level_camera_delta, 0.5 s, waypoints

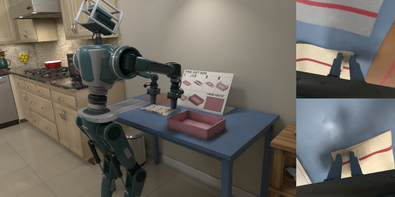R 156 552 1630, -10 99 -11, -71 -15 -69, 19. L 5 552 1786, -11 99 -11, 72 15 68, 19. Base. Camera 1374, -2 28 96, 100 7 0

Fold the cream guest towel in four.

R519501518503500497503 L519500518503500497503 B500500500
